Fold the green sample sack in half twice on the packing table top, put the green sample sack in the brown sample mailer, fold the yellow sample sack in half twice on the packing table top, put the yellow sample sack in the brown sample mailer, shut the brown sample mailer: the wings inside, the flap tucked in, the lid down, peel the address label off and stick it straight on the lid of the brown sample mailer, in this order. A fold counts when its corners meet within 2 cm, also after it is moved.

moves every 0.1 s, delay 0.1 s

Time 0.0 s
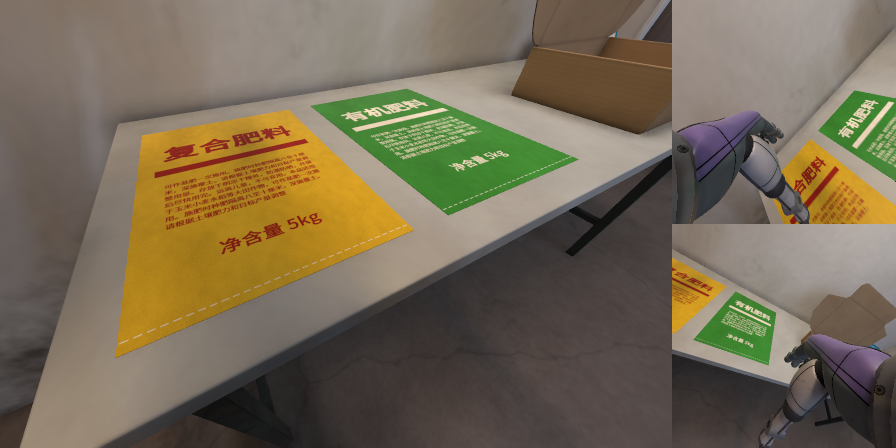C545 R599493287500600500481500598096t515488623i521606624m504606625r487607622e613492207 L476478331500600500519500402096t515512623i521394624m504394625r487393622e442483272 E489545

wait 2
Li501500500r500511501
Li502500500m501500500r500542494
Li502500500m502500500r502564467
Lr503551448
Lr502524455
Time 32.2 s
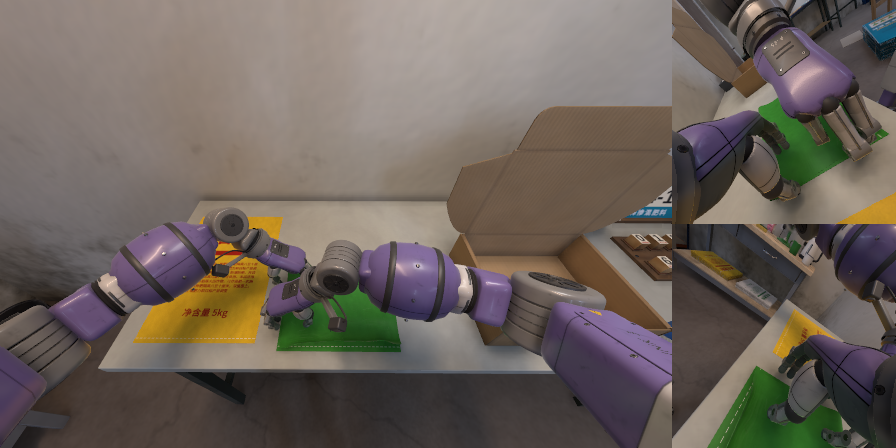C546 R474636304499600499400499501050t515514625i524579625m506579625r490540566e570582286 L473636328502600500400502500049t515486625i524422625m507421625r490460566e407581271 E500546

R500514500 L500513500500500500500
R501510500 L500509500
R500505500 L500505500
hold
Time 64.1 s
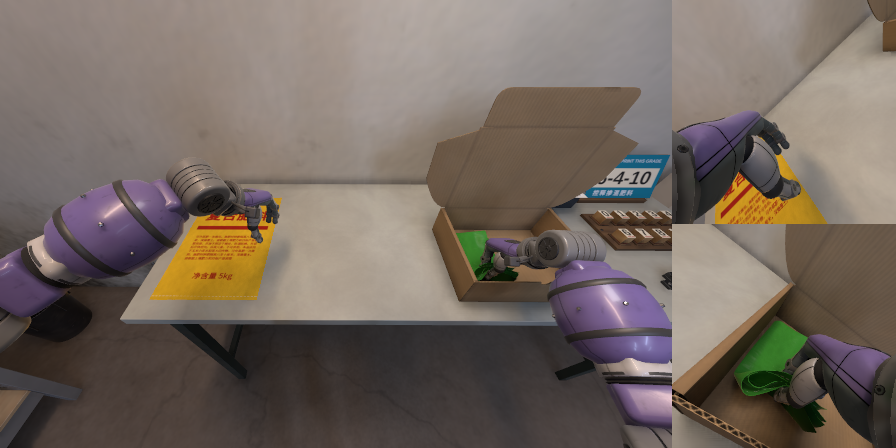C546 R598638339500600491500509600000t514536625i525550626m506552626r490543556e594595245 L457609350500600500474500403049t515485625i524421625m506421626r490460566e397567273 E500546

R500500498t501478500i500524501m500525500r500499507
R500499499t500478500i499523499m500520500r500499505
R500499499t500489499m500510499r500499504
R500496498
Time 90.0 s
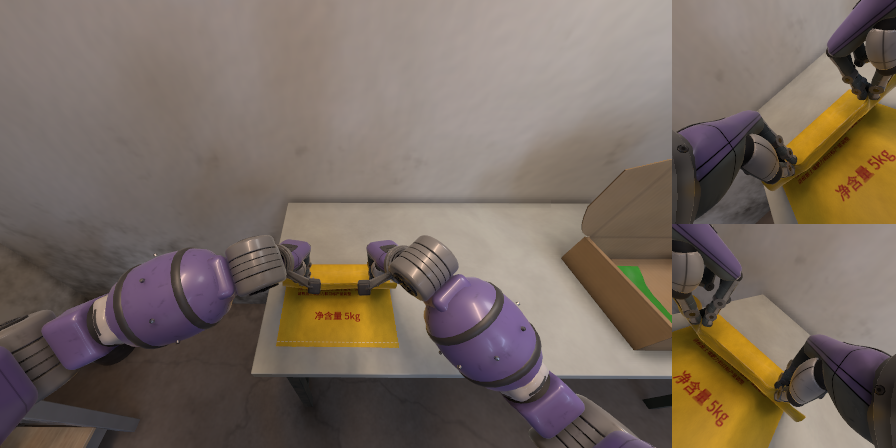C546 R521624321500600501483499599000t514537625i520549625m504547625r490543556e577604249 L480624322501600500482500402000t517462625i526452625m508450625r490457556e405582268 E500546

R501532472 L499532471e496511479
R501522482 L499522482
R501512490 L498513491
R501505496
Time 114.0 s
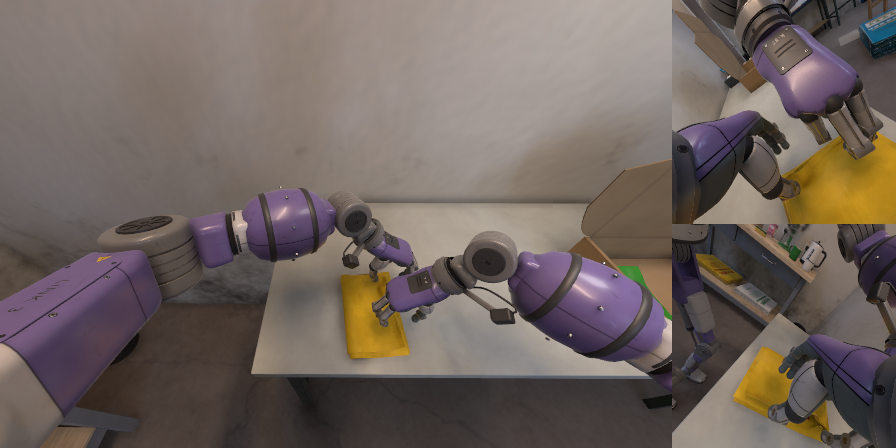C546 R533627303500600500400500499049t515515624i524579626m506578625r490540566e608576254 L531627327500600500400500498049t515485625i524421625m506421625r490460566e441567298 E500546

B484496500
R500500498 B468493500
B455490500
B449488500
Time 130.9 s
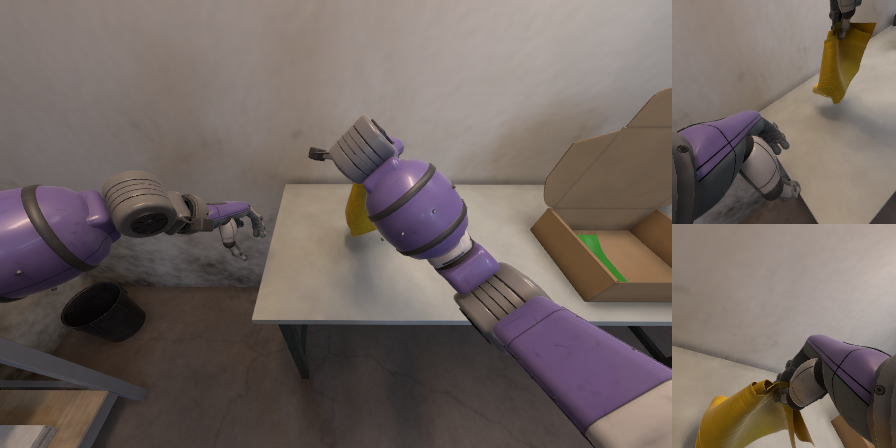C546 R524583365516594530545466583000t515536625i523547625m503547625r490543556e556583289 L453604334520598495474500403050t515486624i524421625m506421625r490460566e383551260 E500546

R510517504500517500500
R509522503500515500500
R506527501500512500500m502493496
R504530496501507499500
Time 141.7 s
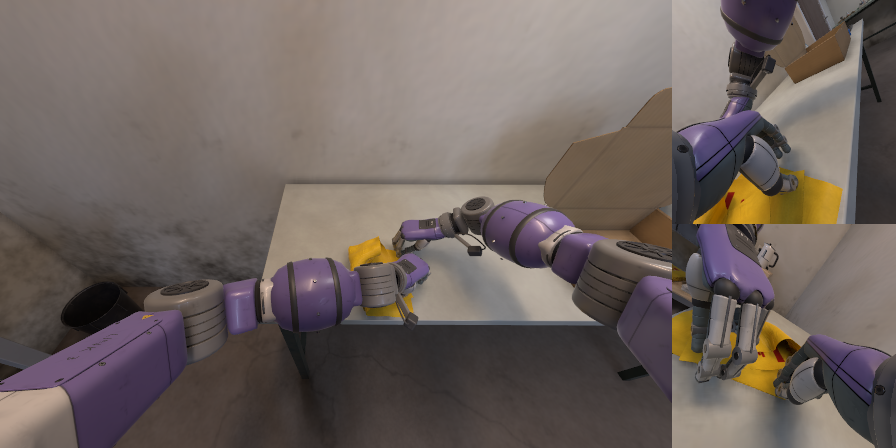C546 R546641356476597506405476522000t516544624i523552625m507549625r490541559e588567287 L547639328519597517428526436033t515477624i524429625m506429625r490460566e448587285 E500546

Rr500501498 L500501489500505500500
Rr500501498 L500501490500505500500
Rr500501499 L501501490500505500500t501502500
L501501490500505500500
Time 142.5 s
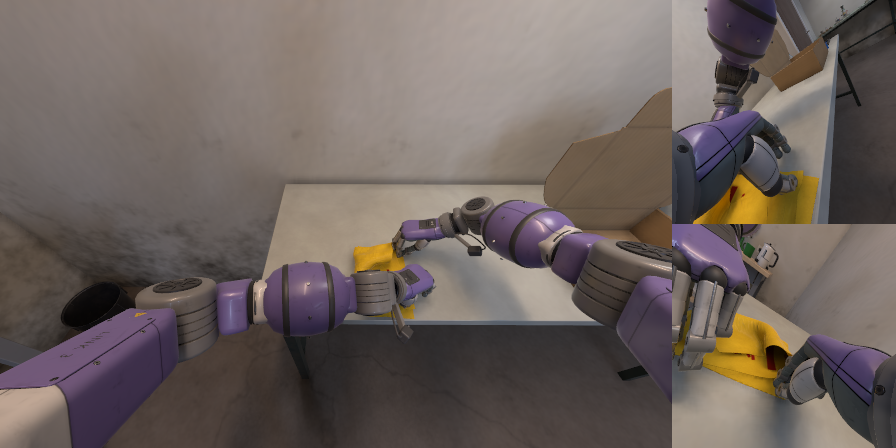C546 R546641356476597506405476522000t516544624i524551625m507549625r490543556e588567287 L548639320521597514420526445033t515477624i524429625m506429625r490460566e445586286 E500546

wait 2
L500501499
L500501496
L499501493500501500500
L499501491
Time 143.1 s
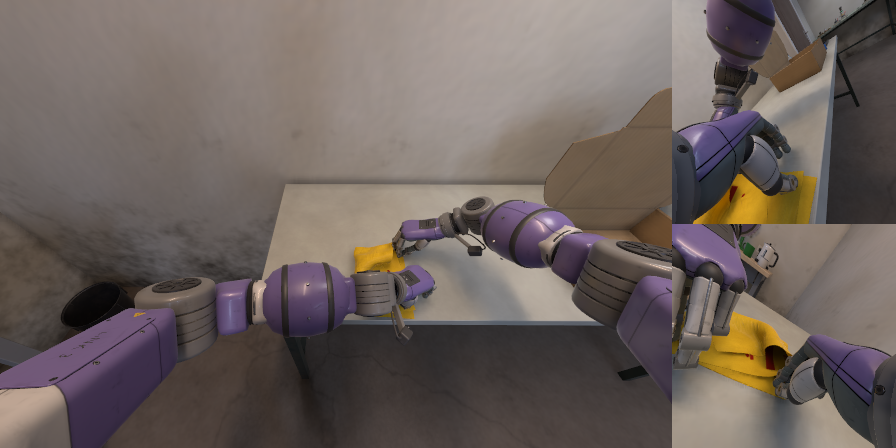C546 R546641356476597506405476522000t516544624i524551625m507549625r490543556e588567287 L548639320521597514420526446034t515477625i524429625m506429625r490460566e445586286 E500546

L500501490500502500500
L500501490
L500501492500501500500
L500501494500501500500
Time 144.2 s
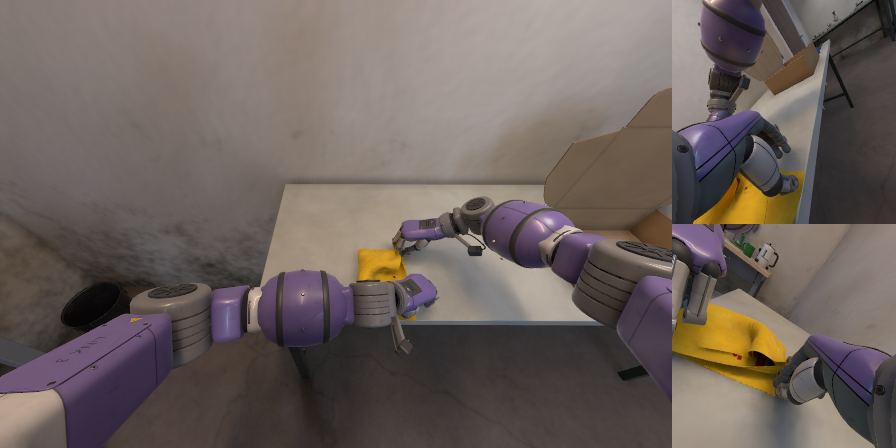C546 R546641356476597506405476522000t516544624i524551625m507549625r490543556e588567287 L547639314521597514418525448034t515478624i524429625m506429625r490460566e443587284 E500546

R509495499500500503500
R515493497501500505500
R518492492502500509500
R516493486503500512500 Lt500502501
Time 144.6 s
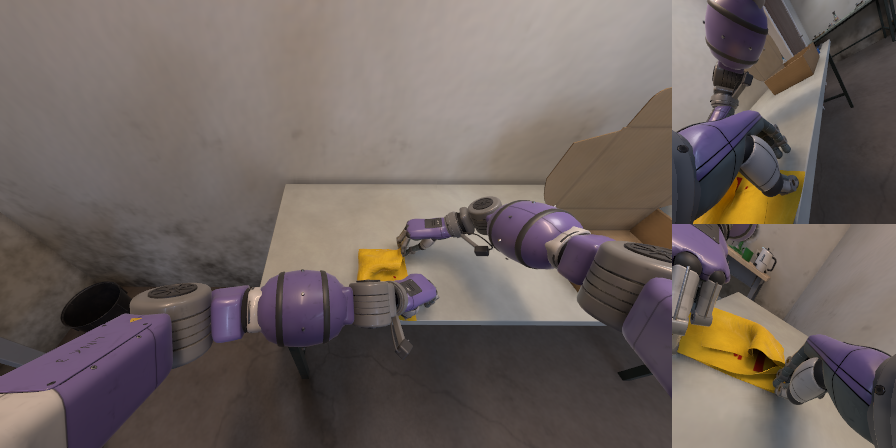C546 R549639355473596506406472521000t516544624i524551625m507549625r490543556e590567286 L547639314521597514418525448034t516478624i524429625m506429625r490460566e443587284 E500546

R510493479504501515500
R502493474504501515500m499495497
R499494476503501513500 Lt500501500
R499495483502500509500m499496498
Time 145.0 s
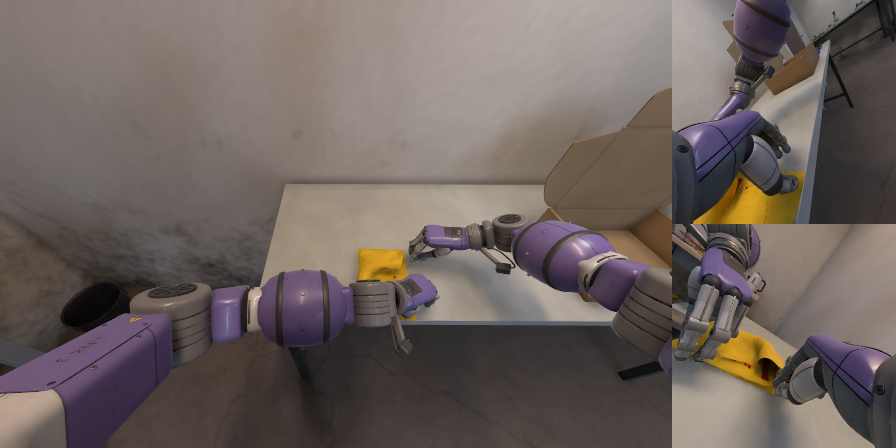C546 R553635347454588511414453520000t516544624i524551625m507549625r490543556e598570276 L547639314521597514418525448034t515478625i524429625m506429625r490460566e443587284 E500546

R499498491500500505500t500506498i499496499m500498499r500501499
Rt500502499i499498499m500499499r500500501
Rm500499499r500499502
Ri500498499m499499499r500498504
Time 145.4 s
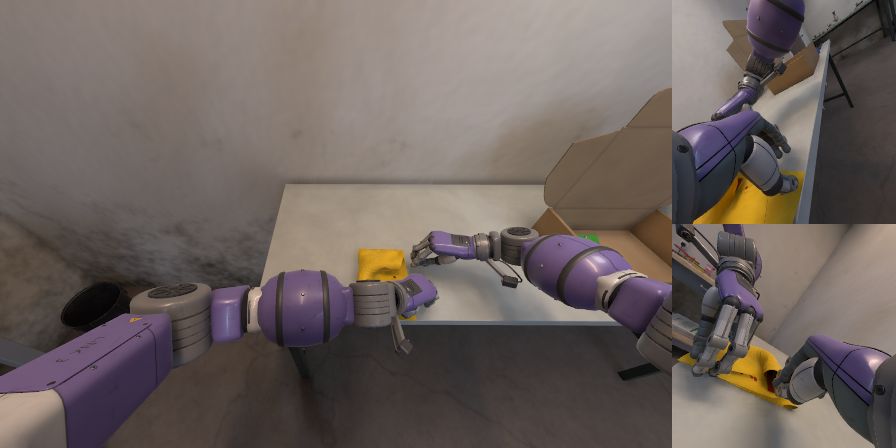C546 R552634343447584513418446520000t516543624i524551626m506549625r490543555e601571272 L547639314521597514418525448034t515478624i524429625m506429625r490460566e443587284 E500546

hold
R496502498r500499502
R491504497m500499500r500500501
R488508496i499498499r500500501
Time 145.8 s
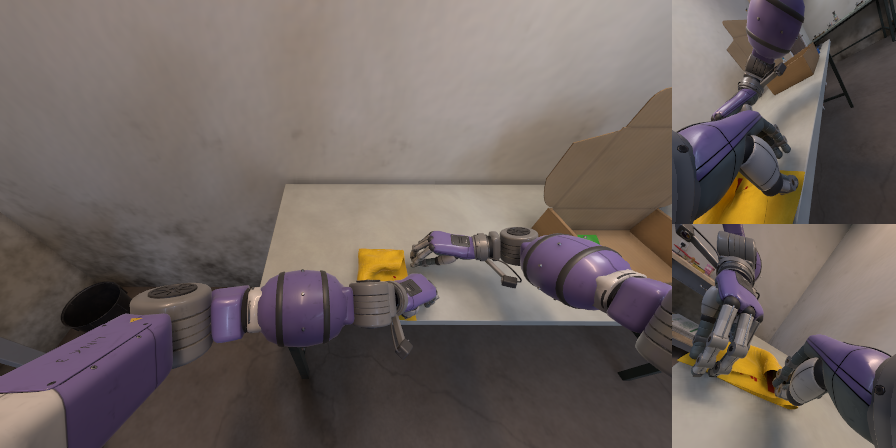C546 R552634342447584513418446520000t516543624i524551625m505550625r490541559e601571272 L547639314521597514418525448034t515478624i524429625m506429625r490460566e443587284 E500546

R486511495
R489513496
R495512498m501497499 L500499500
R498510500t500507498i499496499m500496498 L500495500e498496504
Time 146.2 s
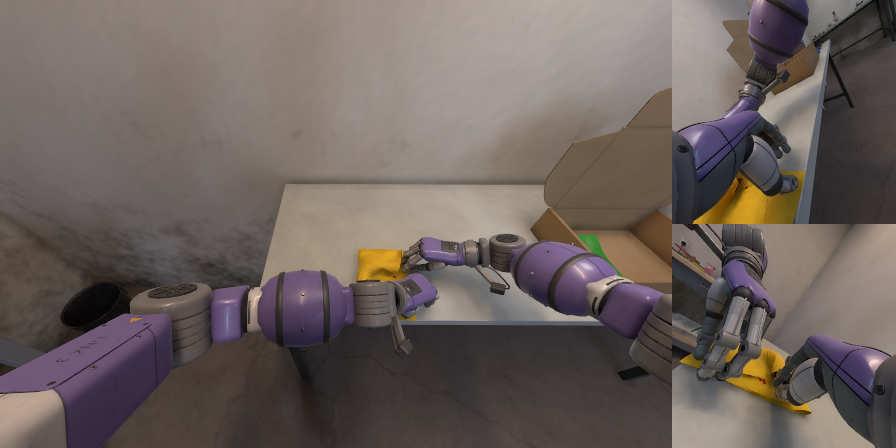C546 R547638341447584513418446520000t516543624i524551625m506550625r490541560e600573272 L547639314521597514418525448034t515478624i524429625m506429625r490460566e443587284 E500546

R499507500t500511496i498494498m500494497r500500499 L500490500
Rr500501497 L500488500t500499500
L500490501
R500502500 L500494500
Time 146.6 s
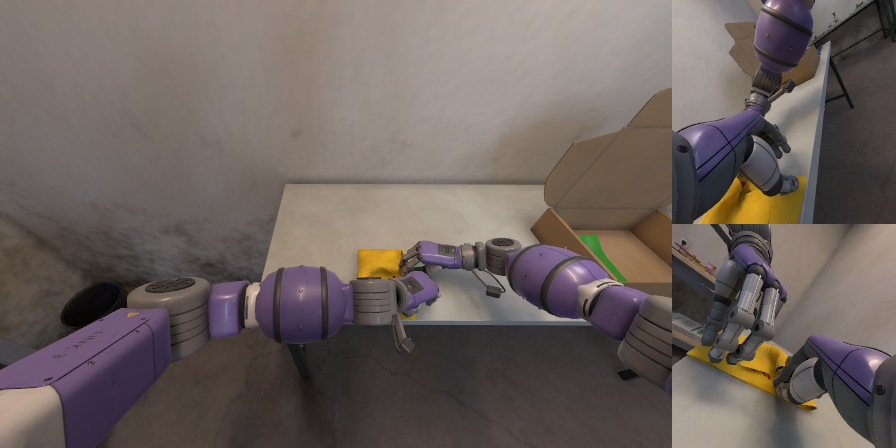C546 R546641340447584513419446520000t516544623i524552626m506549625r490542559e598575272 L547636314522597514418526448035t515479625i524429625m506429625r490460566e443586286 E500546

Rr500501498 L500498500
hold
hold
hold
L498500502501499499500t500497500i500502500m500503500
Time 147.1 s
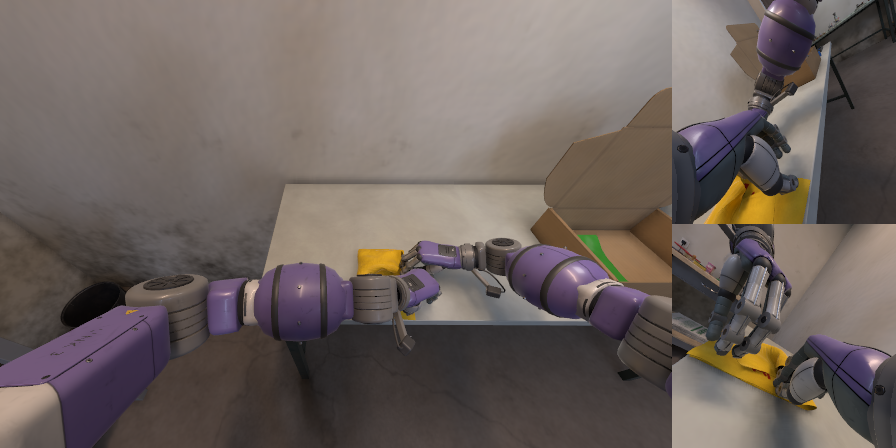C546 R546641340447584513419446520000t516545623i524552626m507549625r490543556e598575272 L547634314522597514418526448034t515478625i524429625m506429625r490460566e442585286 E500546

L496500503501498498500t500495500i500504500m500505500
L494501505502497496500t500495500m500505500
L493500507503496495500t500495500i500504500m500505500
L491501508504495495500t500495500i500504500m500505500
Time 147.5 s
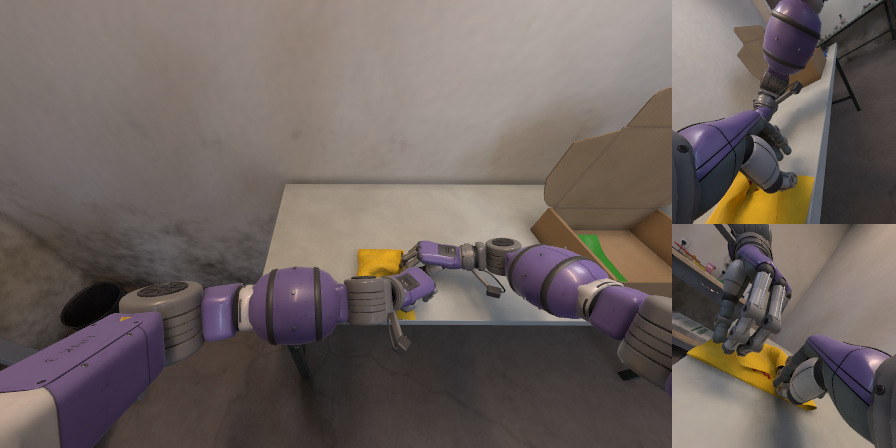C546 R546641340447584513419446520000t516545623i524552626m507549625r490543556e598575272 L545634316525595517421530446025t515473625i524433625m506434625r490460566e440587285 E500546

L490500509504495495500t500495500i500504500m500505500
L490501508504495495500t500495500i500504500m500505500
L490501509504495495500t500495500i500504500m500505500
L492501508504495495500t500495500i500504500m500506500
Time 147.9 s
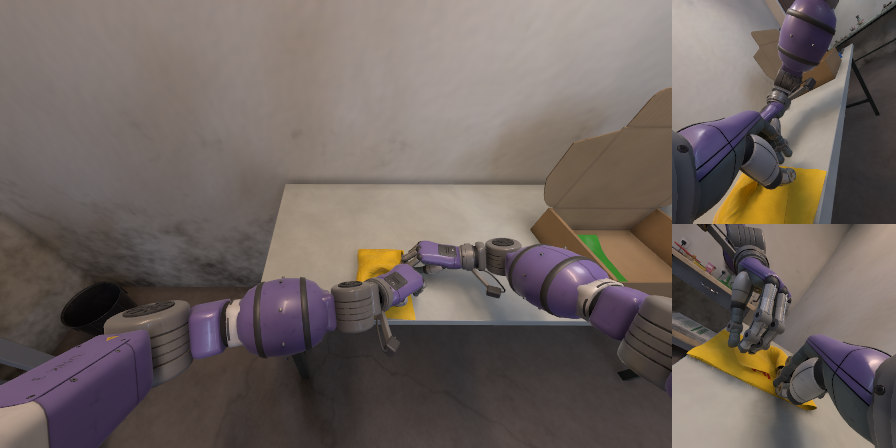C546 R546641340447584513419446520000t516545623i524552626m507549625r490543556e598575272 L541634319530592524428539443014t516467625i524437625m506440626r490460566e436591279 E500546

L492501509504495496500t499495500i500504500m500506500
L494503509503495496500t499495500i500504500m500506500
L495505509503495497500t500495500i500505500m500505500
L497505507503496497500t500495500i500505500
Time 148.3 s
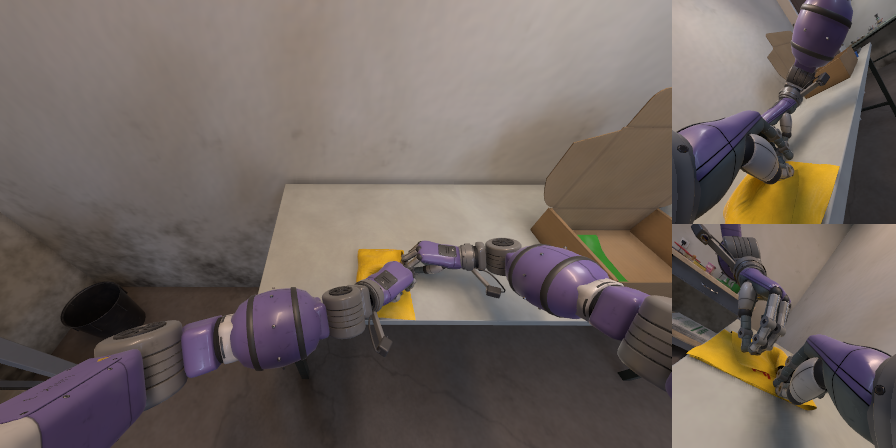C546 R546641340447584513419446520000t516545623i524552626m507549625r490543556e598575272 L539635324534589531435546440002t515461625i524442625m506447626r490460566e434595273 E500546

L498505506503497497500i500505500
L498508505502497498500i500505500
L499510503t500495498i500501499m500503498r500500499
L500510501t501491496i499503498m500505497r500500497
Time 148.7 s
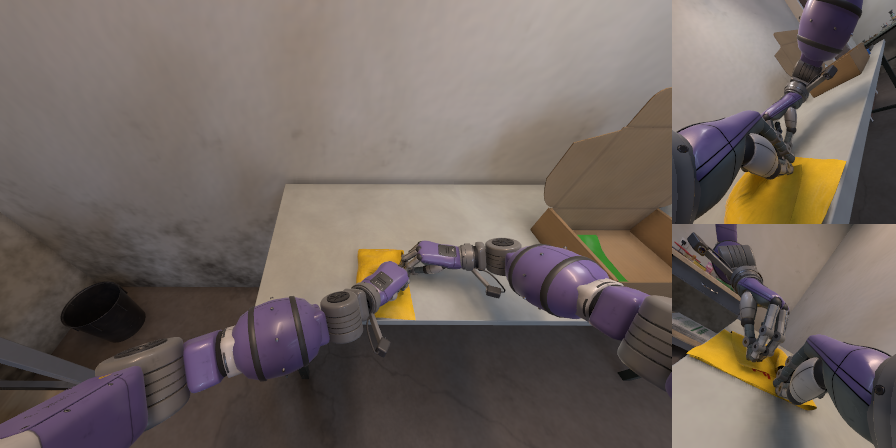C546 R546641340447584513419446520000t516545623i524552626m507549625r490543556e598575272 L538637326535587535439550438000t515459625i524448626m506448626r490460566e435599269 E500546

L500507500t501492497i499502499m500504498
L501504497500502500500t500495499i499501500m500503499r500500497e499499501
L502502494500503500500t500492498i499503499m499506498r500500497e497497503
L503502491500504500500t501489496i499505498m499508497
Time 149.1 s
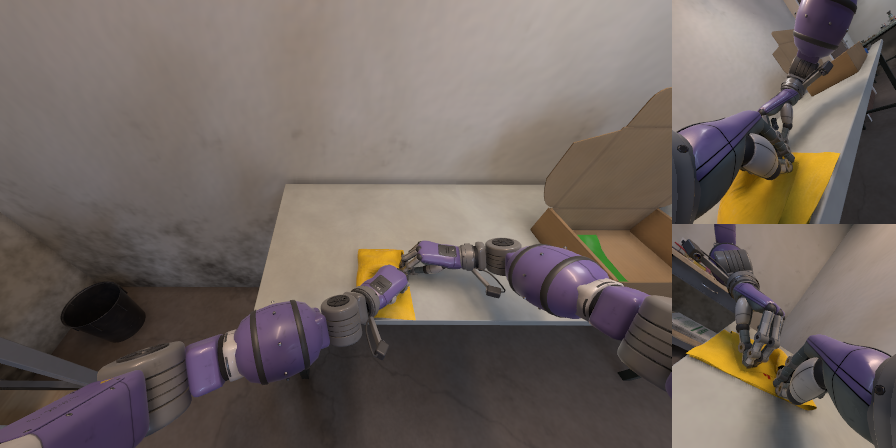C546 R546641341447584513418446520000t516545623i524552626m507549625r490543556e598575272 L538640325536587535438550440000t515456624i523447625m507449626r490460563e436600267 E500546

L503502489500505500500r500500497
L503501489500506500500r500499497
L503501491500505500500
L503501493499504500500r500499497
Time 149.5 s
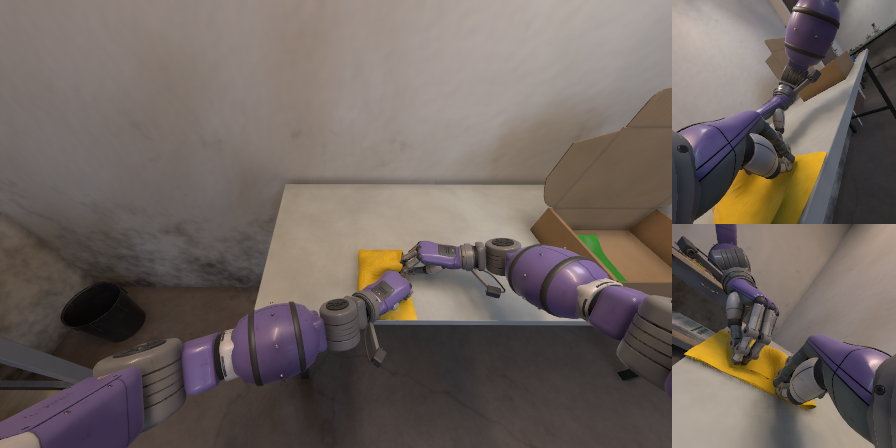C546 R546641341447584513419446520000t516545623i524552626m507549625r490543556e598575272 L539640321538586533434550444000t515455624i524448625m507450626r490459559e435599268 E500546

L502501495499503500500
L501501497r500499498
Lr500499499
Lr500498499
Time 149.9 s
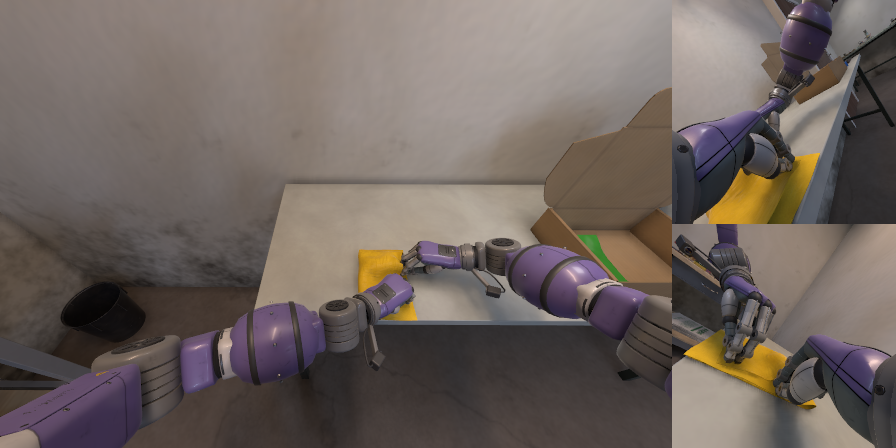C546 R546641341447584513419446520000t516545623i524552626m507549625r490543556e598575272 L540640319539587531432550446000t515455624i524448625m507450626r490458557e434598269 E500546

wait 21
L501501498
L502501496500501500500
L502501493500502500500
L502501491500503500500
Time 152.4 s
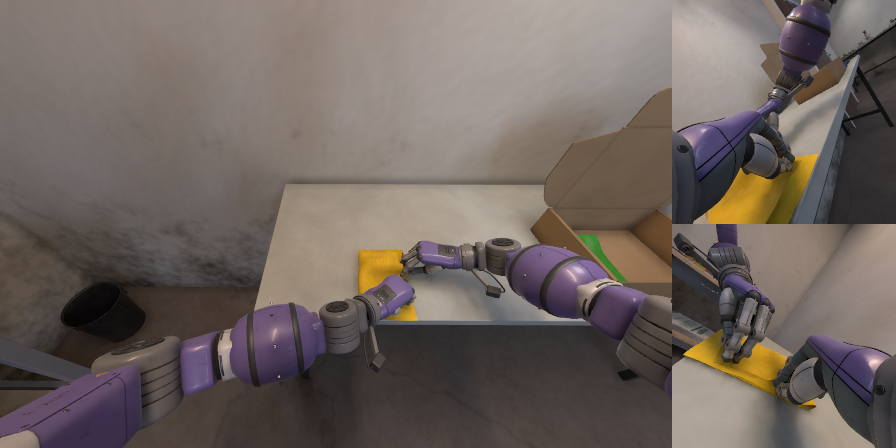C546 R546641341447584513419446520000t516545623i524552626m507549625r490543556e598575272 L540640318540587531432550447000t515455624i524448625m507450626r490456556e434598269 E500546

L502501490500504500500
L503501490500503500500
L502501492500502500500
L502501494500502500500
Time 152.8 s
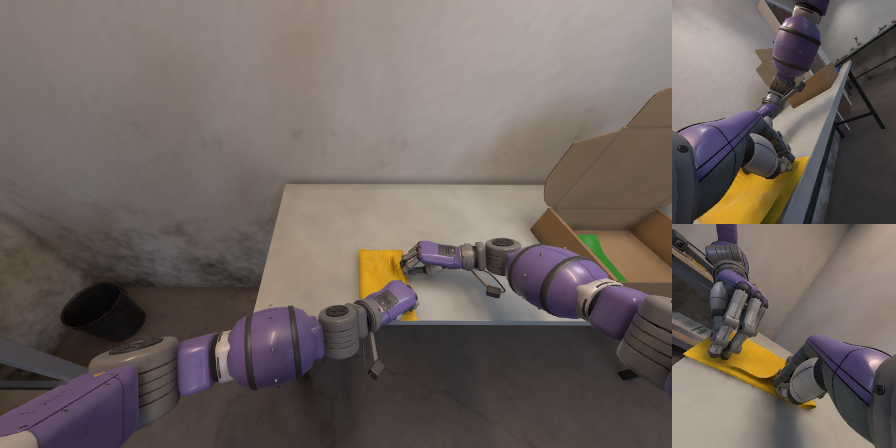C546 R546641341447584513419446520000t516545623i524552626m507549625r490543556e598575272 L541640314541586529429550450000t515455624i524448625m507450626r490456556e433598269 E500546

hold
hold
hold
hold
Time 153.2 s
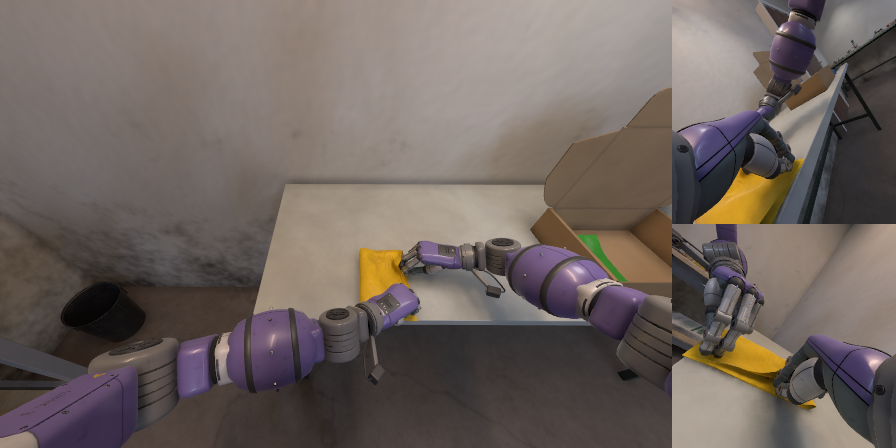C546 R546641341447584513419446520000t516545623i524552626m507549625r490543556e598575272 L542640312542586528429550451000t515455624i524448625m507450626r490456556e433598269 E500546

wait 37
R501500500
R502499500
R506497500
R510495500
R515493500 L500499500
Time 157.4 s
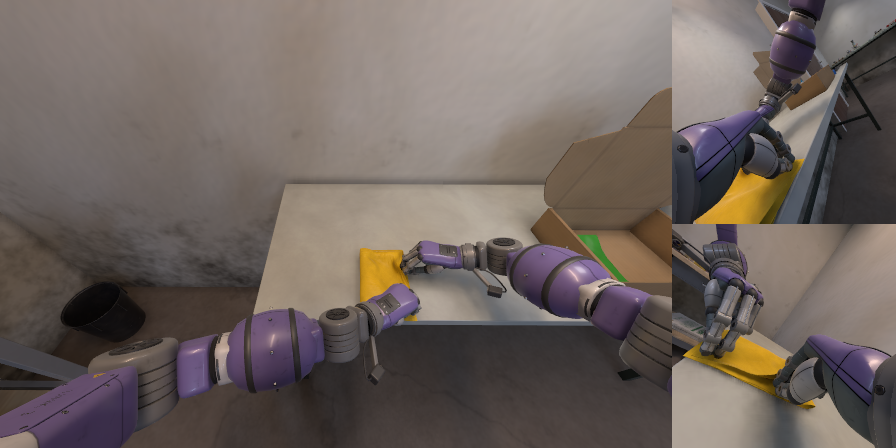C546 R547640340447584512418446520000t516544623i524552626m507549625r490543556e599575272 L542640312542586528429550451000t515455624i524448625m507450626r490456556e433598269 E500546

R516492500500500499500 L500497500
R514489499500500497500t500509497 L500492501
R511487498499500496500 L500488501
R508487498499500496500 L500488500
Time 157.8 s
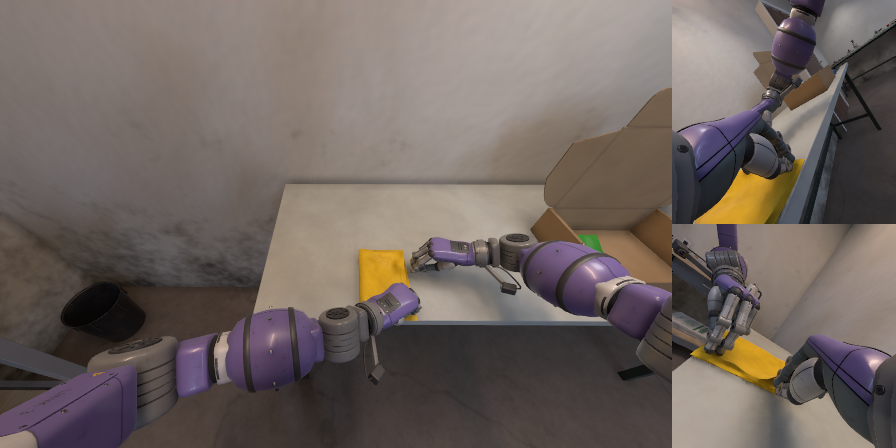C546 R553637340449585513417447520000t516544623i524552626m507549625r490543556e602572270 L542639312541587528429550451000t516456624i524448625m507450626r490456556e432598269 E500546

R504491498499500497500t500509497m499497498 L500492500
R502495499t500508497i499494498 L500495500
Rt500505498i499496498m500498498r500500499 Lt500494498i499502499m499503498r500500499
Rt499502499i499497499m500500499r500499501 Lt500497499i499501499m500502498r500501501
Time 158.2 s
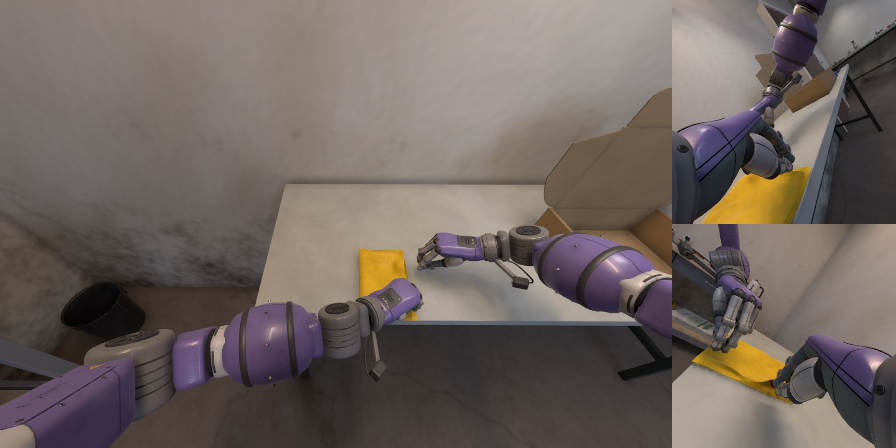C546 R556633340453587512415451521000t516544624i524552626m506549625r490543556e606568269 L542635313541586528429550451000t516456624i524448625m507450626r490456556e431596271 E500546

Rt500501499i499498499r500499503 Lt500497499i500501500m499501499r500502503
Ri500499499m499500500 Lt500498499i500501500
R501499498500503500500t499490502i501509502m500511503r500499504 L499499503499500501500t500504500i501495501m500495500r500501504
R502498495500507500500t499471503i502527503m501530504r500499505 L497497507498500503500t500517501i502485501m500486501r500501505
R505496491500511500500t499460501i500537501m500540501r500499506 L494494512497500504500t500522501i501483501m501475502r500501506
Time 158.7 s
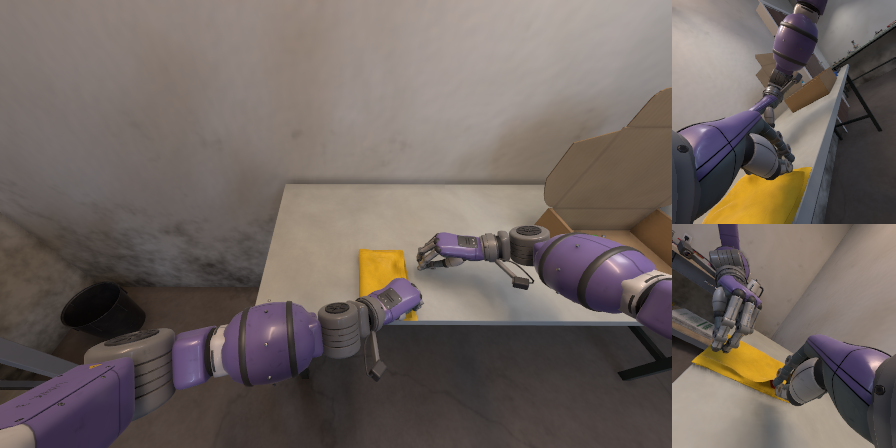C546 R556632339453587512416451522000t516542624i524554626m506552625r490542559e606567268 L542635313541587528428550451000t516457624i524446625m506448626r490458559e431596271 E500546

R506494488500515501500t500466499i499531498m500528498r500499505 L491492515497500505500t499522500i500482499m500482499r500501505e496478525
R507493486500518501500t500480498i498518497m500518497 L490491518496500506500i498489499m500488498
R506493486501518501500 L490492518496500506500r500500502
R506493486501518500500r500500501 L490492519496500507500t500502500
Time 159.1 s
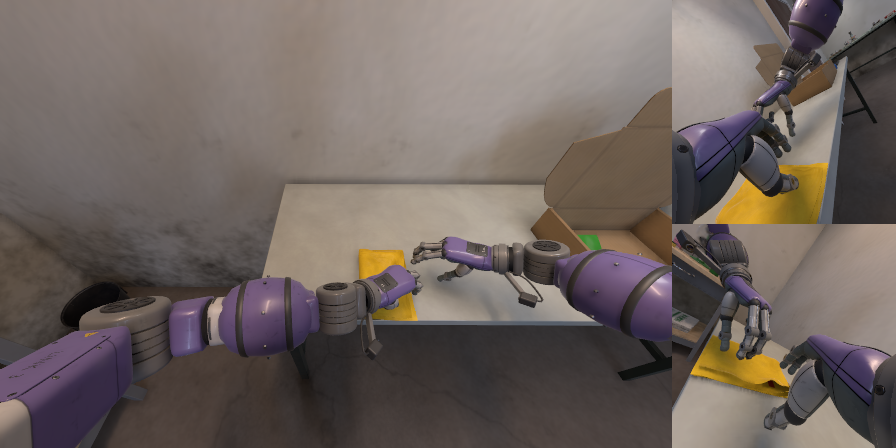C546 R558630335456587522422451539073t515502625i524591626m506590626r490540565e615563257 L538632319535591524425542449040t515481625i524426625m506426625r490460565e430587281 E500546

R506493486500519501500 L490491519495500507500
R505494487500518501500 L492492518495501506500
R502495487500518500500 L492494519496501506500
R495497487498518499500 L495496521496502506500
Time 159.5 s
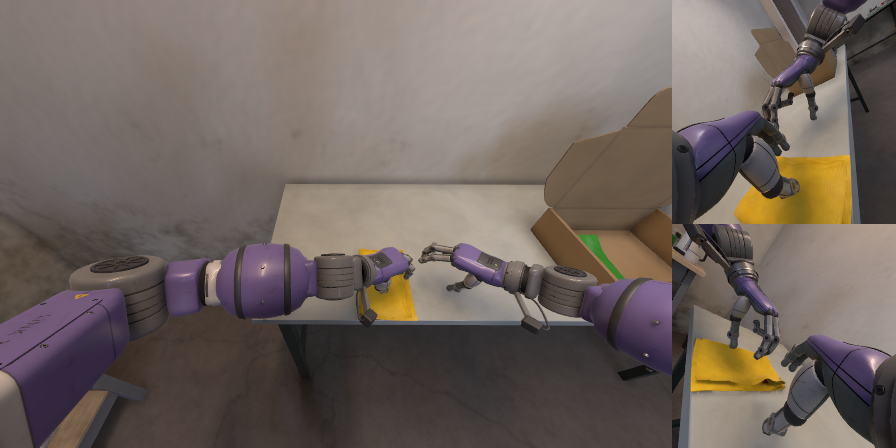C546 R561627330463587533436450558080t515499624i524594625m506594625r490540566e620559244 L534629326526595518422532447044t515483625i523424625m506424625r490460566e430576290 E500546

R489499487496518498500 L497497523496503506500
R485501488495517497500 L498499525497504506500
R484501488495517497500e489530474 L499500525497504506500
R483500488495518497500 L500501525497504506500
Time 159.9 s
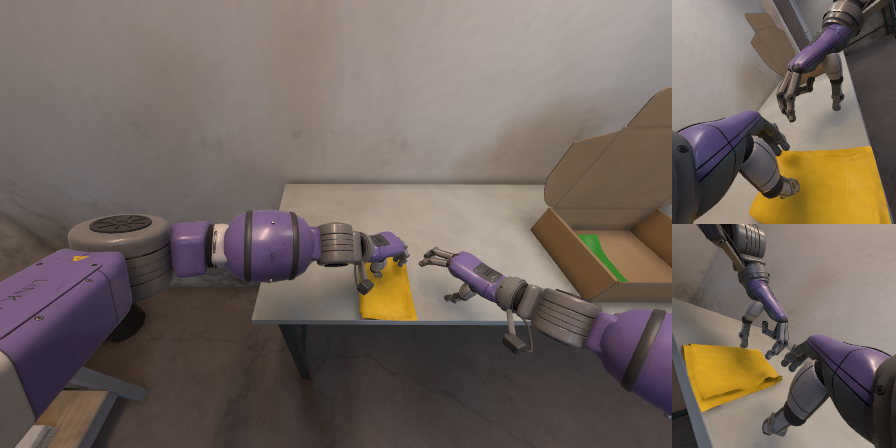C546 R558626324475589537452455575080t515499624i524594625m506594625r490540566e620563234 L532628335518598512417522449044t515483625i523424625m506424625r490460566e434564297 E500546

R484501488495518497500 L500501524497504506500e526466515
R483501490494518497500 L499501523497504506500e527470512
R483501492493517497500 L499500522497503505500e524482506
R481502495491514498500 L500502515497503504500e517496502
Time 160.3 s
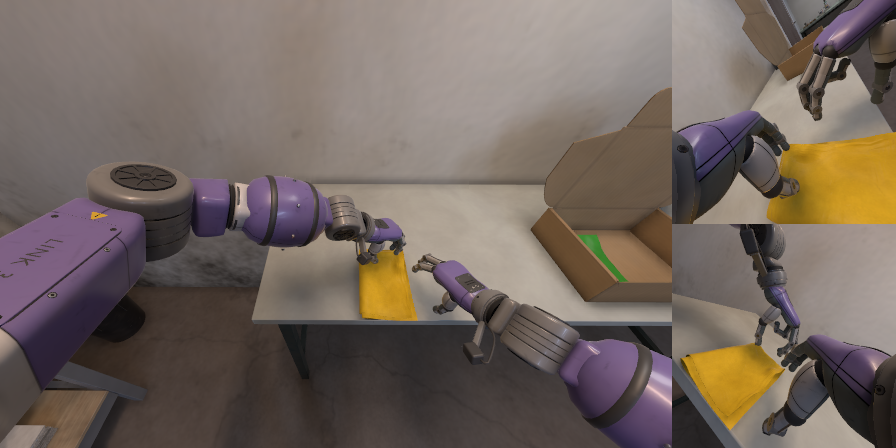C546 R551627319488593535472463589080t515499624i524594625m506594625r490540566e613578225 L531628346510599507412512453044t515483625i523424625m506424625r490460566e444551304 E500546

R479505497488512498500 L500504507497503504500
R478506498485511498500 L501505502498502503500
R478506500485510498500 L501504501499502503500
R478507500485509498500 L501505500498502503500
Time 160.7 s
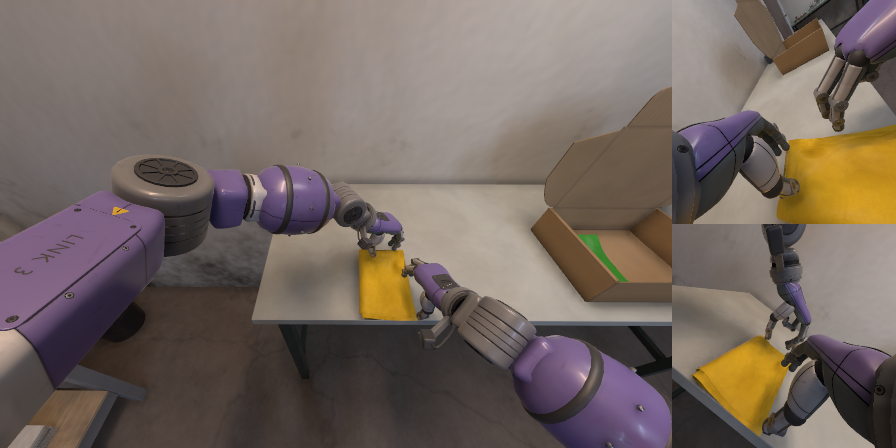C546 R543628317496598520489480597080t515499624i524594625m506594625r490540566e601591231 L531629350505600503410505456044t515483625i523424625m506424625r490460566e450551304 E500546

R479507500485509498500 L501505500498502503500
R484505500488508499500 L500504500
R489503500492505499500 L500503500499501501500
R494501500496502499500 L500501500
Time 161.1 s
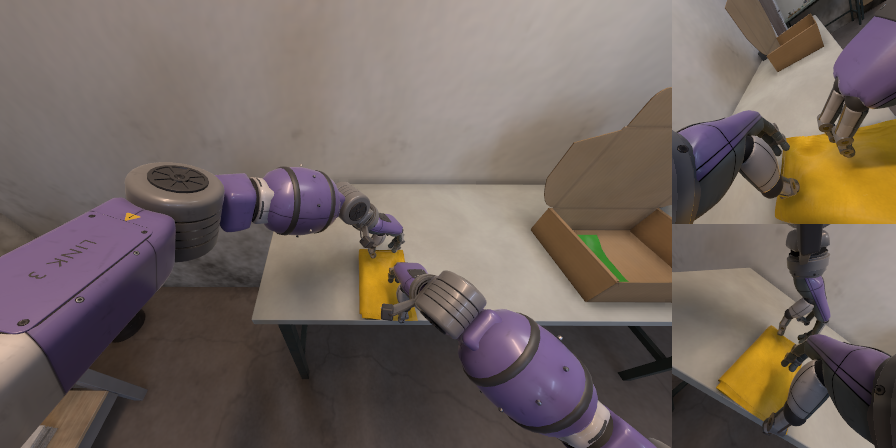C546 R534631316499600500501500600080t515499624i524594625m506594625r490540566e588600241 L531631350501600500409501459044t515483625i523424625m506424625r490460566e452553303 E500546

hold
hold
hold
R501504500 L500503499
R500508500 L500507498
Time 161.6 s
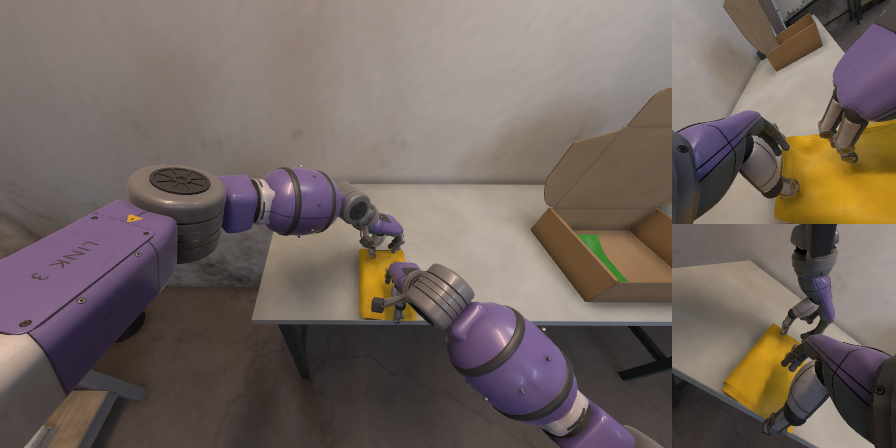C546 R533631316500600497503503600080t515499624i524594625m506594625r490540566e586601243 L531631350501600500409500459044t515483625i523424625m506424625r490460566e452553303 E500546

R500513499 L500513497
R500516499 L500517497
R500517500 L500517496
R500514499 L500514495
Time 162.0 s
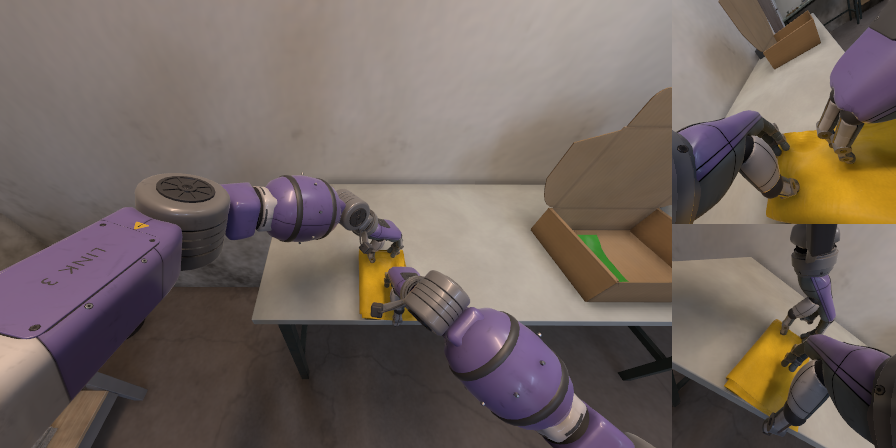C546 R533636316500600497503503600080t515499624i524594625m506594625r490540566e586601241 L531636349501600500409500459044t515483625i523424625m506424625r490460566e453556302 E500546

R500509495 L499509493
R500504490 L499505489e498494501
R500502483 L500502484500500501500e496488503
R500502478 L500502479e493491503
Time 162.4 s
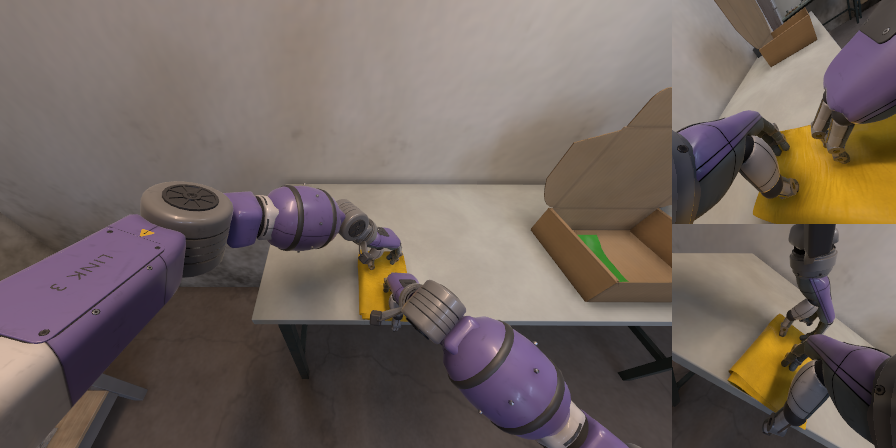C546 R533640314500600497503503600080t515499624i524594625m506596625r490540566e586602238 L531640346501600500409501459043t514482624i523424625m506424625r490460566e453558302 E500546

R500501477m500498500 L500501477t501501500i501500500e489498501
R500499479 L499501478t502501500m500500501
R500495484500501500500 L500501484
R500491490502501500500 L500501490
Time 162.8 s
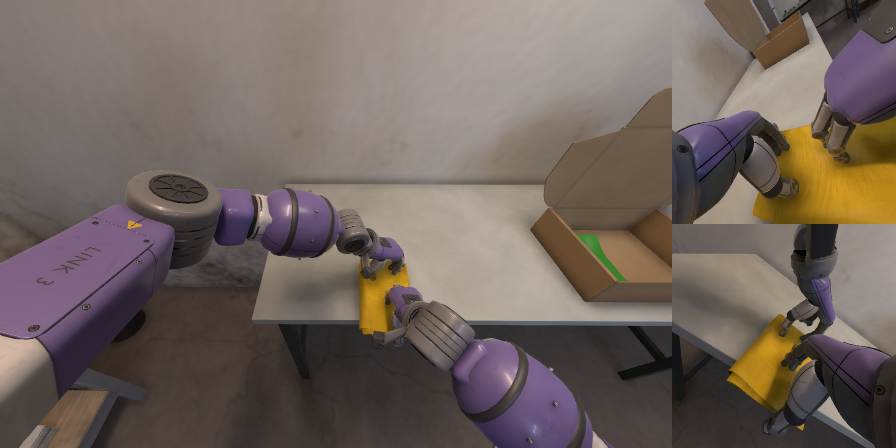C546 R533640306500600497503503600080t515499624i524594625m506595625r490540566e588601232 L531640338500600500409500459044t514482624i524424625m506424625r490460566e450555303 E500546

R500491495507500500500 L500501495500500500500m501500500
R499495496512500500500
R498498496516501499500e504497480
R497499496518501499500m500501500
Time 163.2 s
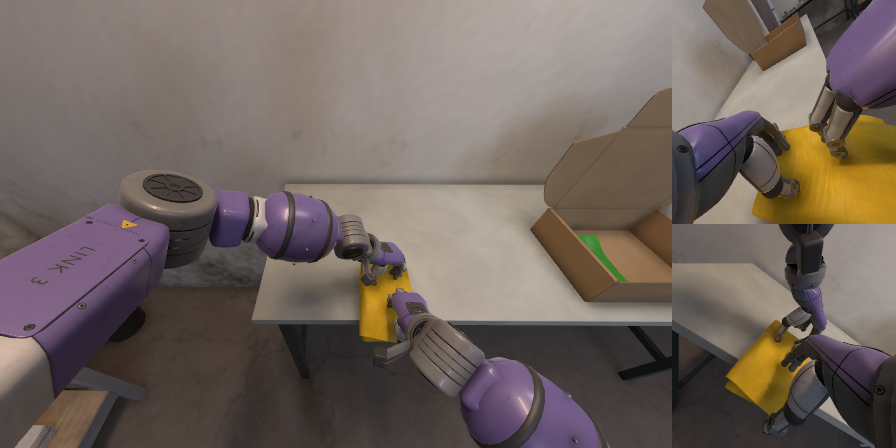C546 R533637303500600507504493600080t515499624i524594625m506594625r490540566e590600226 L531640335500600500409500459044t515483624i524424625m507424625r490460566e448555303 E500546

R497500497518501499500
R497502497518501499500 Lm500499500
R498506496519501499500
R499510496519501499500 Li499500500
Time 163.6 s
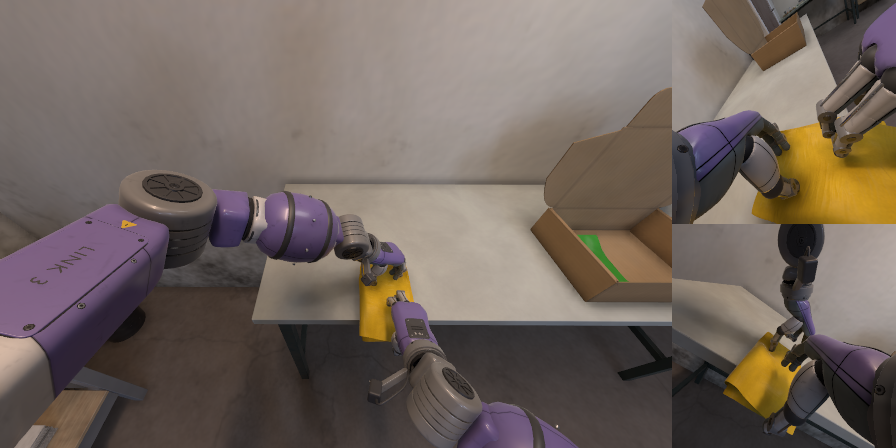C546 R532637302502595532505468594080t515499624i524594625m506595625r490540566e589599217 L531640335500600500409500459044t515483624i524424625m507424625r490460566e448555303 E500546

R500514496519500499500
R500516496519500499500 Lm499500500
R500518495519500498500e490502489
R499518497518500499500
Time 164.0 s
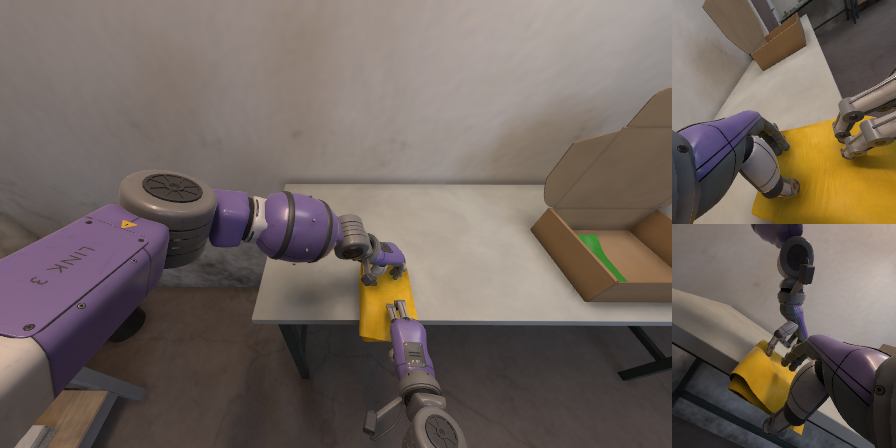C546 R531642302503582557505443582080t515499624i524594625m506595625r490540566e585599206 L531640335500600500409500459044t515483624i523424625m507424625r490460566e448555303 E500546

R499514503515499499500 Lm500500501
R500510510510499500500
R501506518506500500500
R502504522 Li501501500
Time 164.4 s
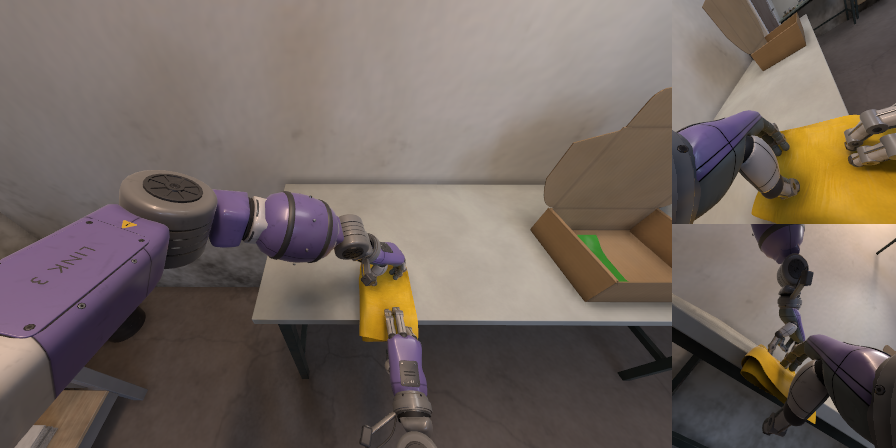C546 R531648303504568573504427568080t515499624i524594625m506595625r490540566e582602208 L531640335500600500409500459044t515483624i523424625m506424626r490460566e448555303 E500546

R501502520
R501500514
R501500507 Lm500499500
hold
